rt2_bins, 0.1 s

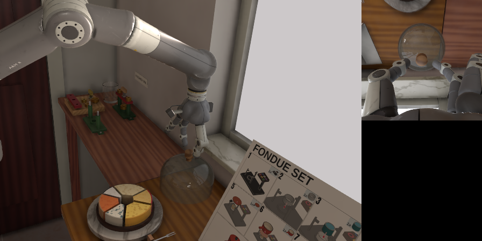R 650 -338 1059, 0 0 -100, 34 94 0, 56, tips 0 -41 176, 30 120 161, 0 38 178, -30 125 157. Camera -80 -904 1591, 69 58 -43, 68 -73 8

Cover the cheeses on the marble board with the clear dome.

0 128 128 123 126 128 128 196 128 132 128 128 128 128 128 123 128 128 128 128
